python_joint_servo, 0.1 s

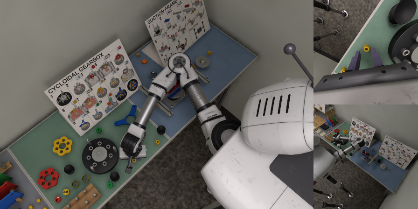R joints 25 99 -101 134 -91 75 147, 505 222 48, 0 0 -100, 64 77 0, 32. Torso joints 681. Base. Camera 218 385 1227, 31 -33 -89, -71 -71 1
arm.servo_j([0.440, 1.735, -1.770, 2.332, -1.588, 1.312, 2.571])
arm.gripper.move(0.032)
torso.move(0.681)
base.move(0.000, 0.000, 0.000)

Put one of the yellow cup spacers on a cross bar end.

arm.servo_j([0.422, 1.711, -1.816, 2.317, -1.633, 1.295, 2.576])
